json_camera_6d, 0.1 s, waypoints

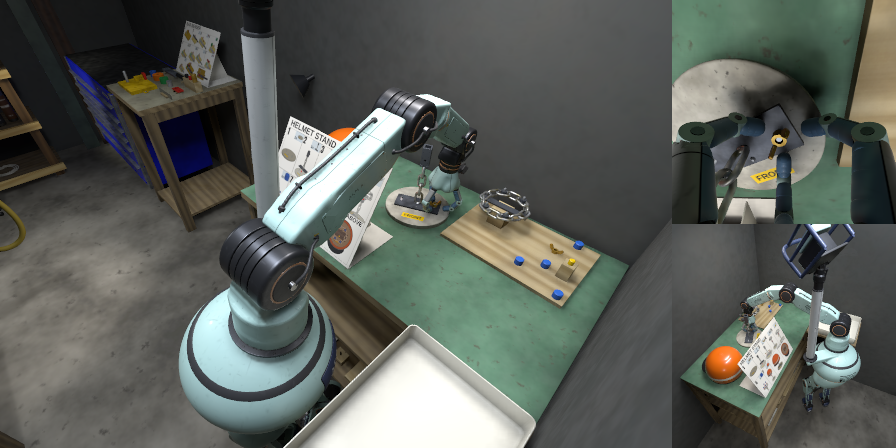R 322 -55 1129, -6 73 68, 13 68 -72, 44, tips 0 -31 135, 25 14 136, -26 15 136. Base. Camera 738, -1 -75 -66
{"arm": {"position": [0.322, -0.055, 1.129], "rotation": [0.990, -0.042, 0.133, 0.126, 0.682, -0.721], "gripper": 0.044, "thumb": [0.000, -0.031, 0.135], "index": [0.025, 0.014, 0.136], "middle": [-0.026, 0.015, 0.136]}, "base": [0.000, 0.000, 0.000]}

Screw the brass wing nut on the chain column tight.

{"arm": {"position": [0.323, -0.055, 1.128], "rotation": [0.990, -0.048, 0.134, 0.131, 0.679, -0.722], "gripper": 0.083, "thumb": [0.000, -0.050, 0.146], "index": [0.043, 0.024, 0.147], "middle": [-0.043, 0.025, 0.147]}, "base": [0.000, 0.000, 0.000]}
